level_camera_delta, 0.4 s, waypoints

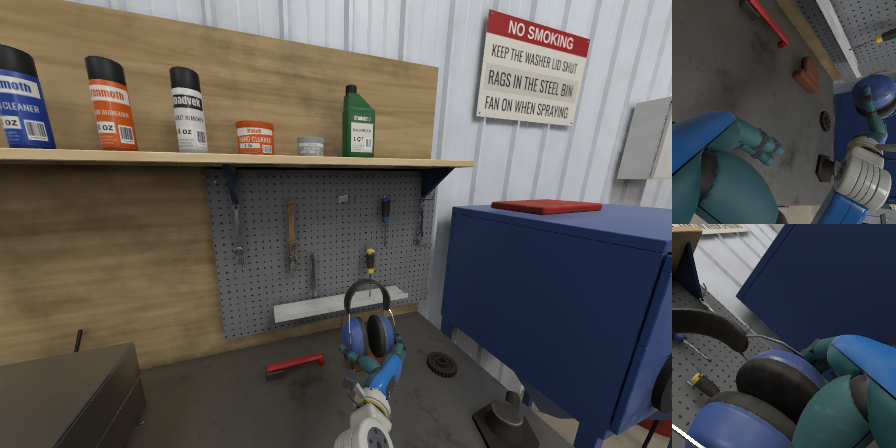R 79 392 474, -31 0 95, 95 0 31, 96, tips 15 -21 118, 21 116 116, 4 115 120. L -144 419 163, 99 -12 8, -1 -64 -77, 96, tips 15 12 123, 21 -106 124, 4 -106 125. Base. Head -18 12. Camera 1569, 0 21 98, 100 0 0

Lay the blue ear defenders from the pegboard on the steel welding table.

R502500500500500500500t501527507i500482505m501482503 L502500500500500500500 B477523531
